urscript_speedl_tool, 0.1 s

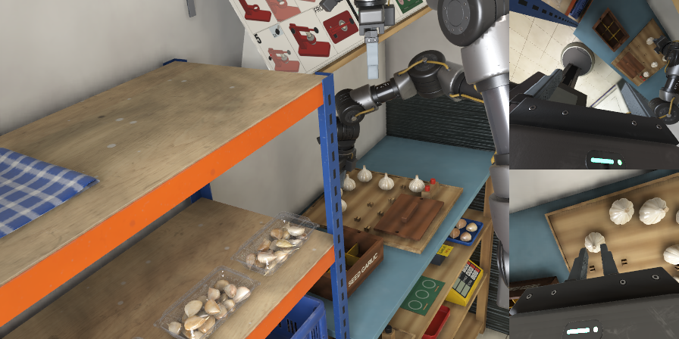R 155 861 1518, -14 98 11, 60 0 80, 24. L 199 348 1103, 0 100 0, 17 0 99, 110. Base. Camera 1811, -6 45 89, 99 12 0

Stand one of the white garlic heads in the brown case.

speedl(in_tool([-0.012, -0.007, 0.070, 0.00, 0.00, 0.00]), a=5) # right
rq_move(200) # right
speedl(in_tool([0.000, 0.000, 0.000, 0.00, 0.00, 0.00]), a=5) # left
rq_move(0) # left
set_base([0.000, 0.000, 0.00])
